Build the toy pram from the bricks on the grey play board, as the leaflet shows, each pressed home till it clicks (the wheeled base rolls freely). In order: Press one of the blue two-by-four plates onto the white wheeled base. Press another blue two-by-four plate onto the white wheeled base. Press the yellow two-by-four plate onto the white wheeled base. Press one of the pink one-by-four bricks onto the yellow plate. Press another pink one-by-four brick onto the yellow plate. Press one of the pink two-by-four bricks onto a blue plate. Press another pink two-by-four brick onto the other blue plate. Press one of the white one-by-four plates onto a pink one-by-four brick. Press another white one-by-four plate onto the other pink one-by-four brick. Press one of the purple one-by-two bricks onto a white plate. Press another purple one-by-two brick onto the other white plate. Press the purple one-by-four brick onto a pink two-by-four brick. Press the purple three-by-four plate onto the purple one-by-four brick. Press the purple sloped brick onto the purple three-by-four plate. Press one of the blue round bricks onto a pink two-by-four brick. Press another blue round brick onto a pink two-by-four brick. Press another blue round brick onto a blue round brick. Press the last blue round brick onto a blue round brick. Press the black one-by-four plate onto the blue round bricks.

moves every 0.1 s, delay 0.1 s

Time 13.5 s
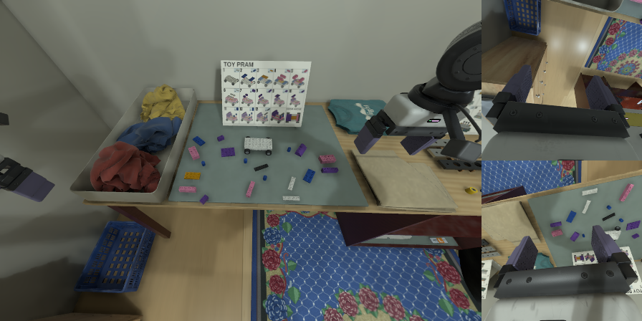C553 R575562308500600500400500502094e628530247 L387569283499600500600501498094e354526208 E501553

hold
E509499
E533498
E567496
E600494
E624493
E634492
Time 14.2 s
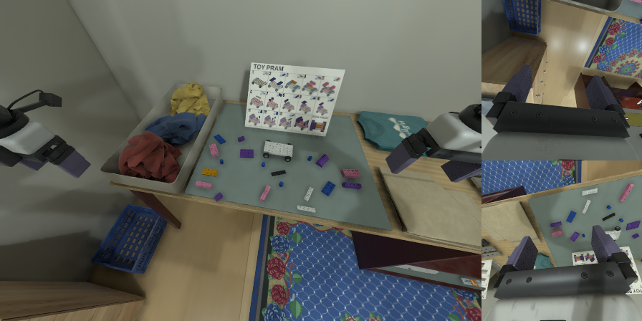C553 R591567295500600500402500519094e632535225 L401574302499600500598501481094e356531235 E518552

E627493
E605494
E570496
hold
hold
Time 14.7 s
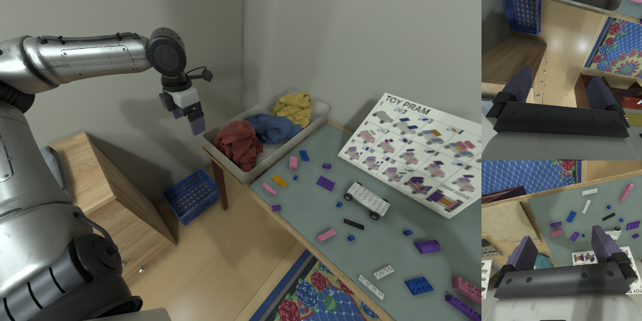C550 R610566225500600500432500574094e602534145 L462573345500600500567501426094e385530318 E550550

hold
hold
hold
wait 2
B500500504
B500500512
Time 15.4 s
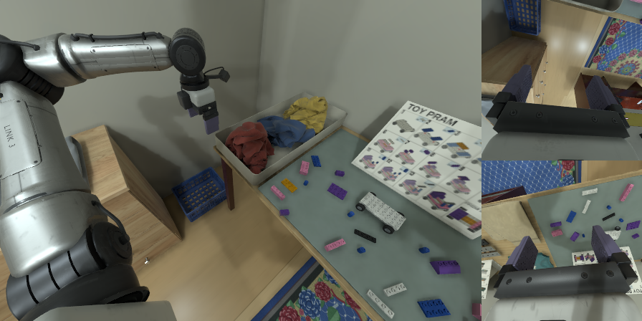C550 R610565220500600500438500578094e596533141 L471573350500600500562501421094e392530329 E552550

B500500523
B500500534
B500500545
B500500554
B500500562
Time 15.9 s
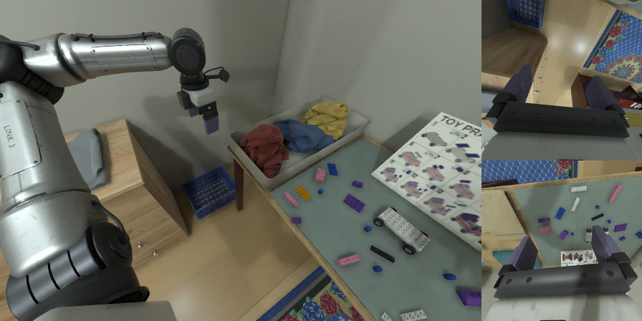C550 R606568222500600500435500576094e594536142 L463576347500600500564500423094e384533323 E552550

B500500569
B500500575
B500500579
B500500581
B500500582
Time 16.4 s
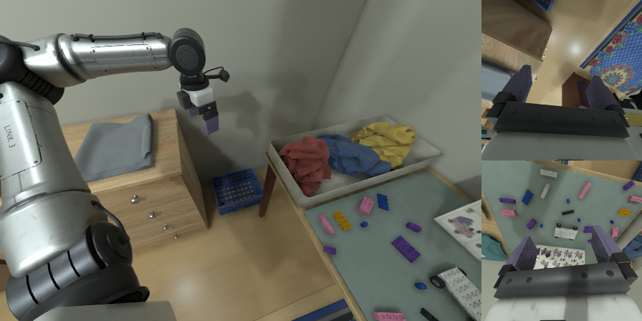C549 R607568231500600500434500575094e597536151 L461575353500600500566500425094e384532327 E552550

B500500582
B500500579
B500500575
B500500569
B500500562
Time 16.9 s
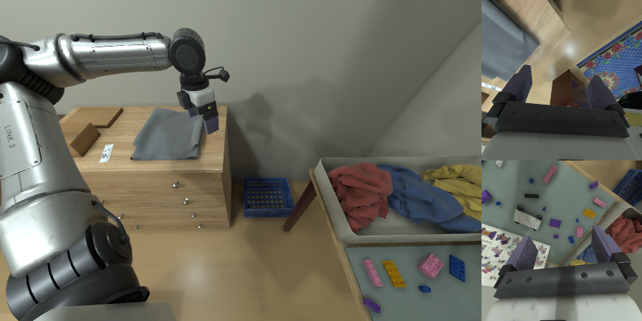C549 R609567225500600500435500576094e598535146 L465574350500600500565500424094e387532326 E552550

B500500554
B500500545
B500500535
B500500524
B500500512
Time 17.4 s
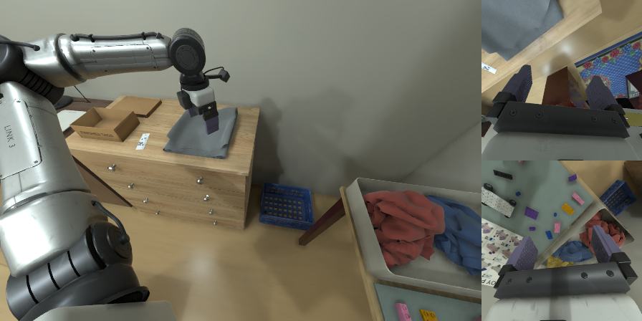C549 R610568222500600500439500579094e595536143 L472575353500600500561500421094e393532332 E552550

hold
hold
hold
hold
hold
E494500
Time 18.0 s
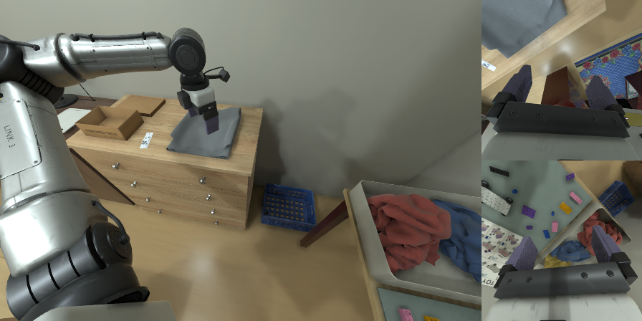C550 R611568219500600500439500579094e596535140 L473575351500600500561501421094e394532330 E552550

E478500
E453499
E424498
E396497
E372497
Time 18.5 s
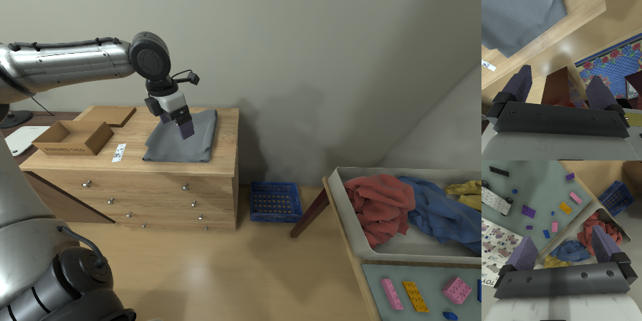C549 R610568236500600500427500568094e608536155 L454575344500600500573501431094e379532311 E537550

E352496
E336496
E326496
E322496
E324496
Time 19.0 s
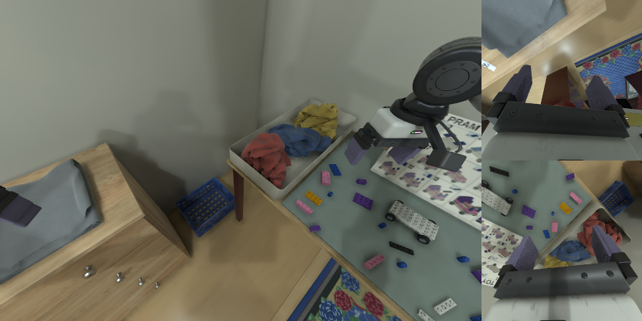C549 R573569308500600500400500498094e628537249 L386576276499600500600501502094e356533200 E488548

E332496
E346496
E364496
E388497
E415498
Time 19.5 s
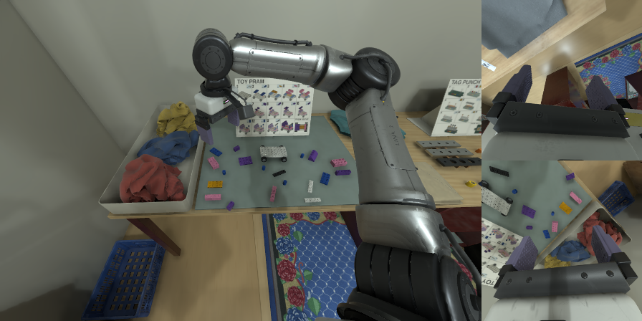C548 R490571335500600500437500422094e570539339 L393579171500600500563501578094e432536099 E442547

E446499
hold
hold
hold
hold
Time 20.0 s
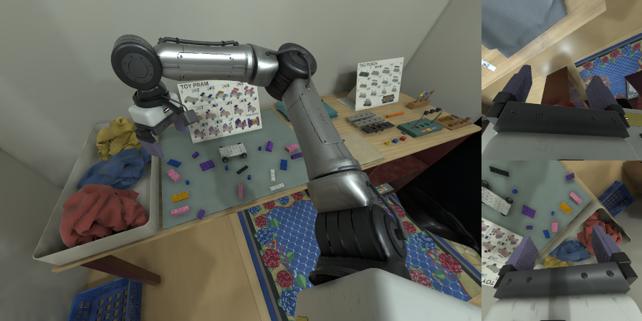C547 R453569335500600500463500407094e529537362 L409576150500600500537501593094e467533092 E431547

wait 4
R499500500500500501500
R497501501499500503500
R495502502499499505500
R493502503499499506500
R490502504498499508500
R488502505498499510500
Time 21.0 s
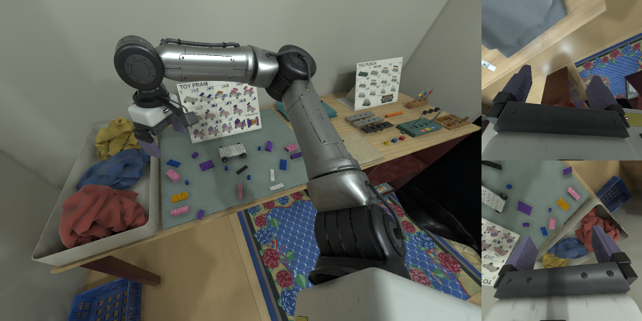C547 R450570336492600499464496407094e529539363 L409576150500600500537501593094e468533092 E431547

R486501506498498513500
R485500507498498515500
R484500509498498516500
R482498510498498518500
R481495512499498520500
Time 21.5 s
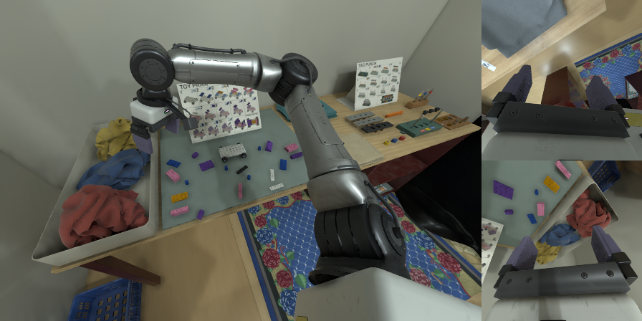C547 R442570339468595494470484406094e534544366 L409576150500600500537501593094e468533092 E431547

R482493514499497522500
R483489516500497523500
R483486518502498525500
R485482520503498526500
R488479522504497527500
